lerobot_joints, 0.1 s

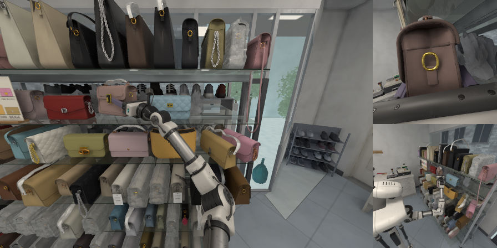R joints 21 83 -45 88 -94 28 -5, 843 295 1435, 43 86 29, 90 -44 -1, 67. Torso joints 661. Base. Head 0 17. Camera 264 0 1498, 96 0 -30, 0 -100 0
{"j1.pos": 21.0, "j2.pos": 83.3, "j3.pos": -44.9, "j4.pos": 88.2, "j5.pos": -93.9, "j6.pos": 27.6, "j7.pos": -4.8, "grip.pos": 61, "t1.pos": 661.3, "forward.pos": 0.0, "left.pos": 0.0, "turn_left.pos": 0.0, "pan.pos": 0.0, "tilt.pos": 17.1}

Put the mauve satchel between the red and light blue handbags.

{"j1.pos": 21.3, "j2.pos": 84.8, "j3.pos": -46.3, "j4.pos": 86.9, "j5.pos": -92.8, "j6.pos": 31.1, "j7.pos": -5.0, "grip.pos": 53, "t1.pos": 661.5, "forward.pos": 0.0, "left.pos": 0.0, "turn_left.pos": 0.0, "pan.pos": 0.0, "tilt.pos": 17.1}
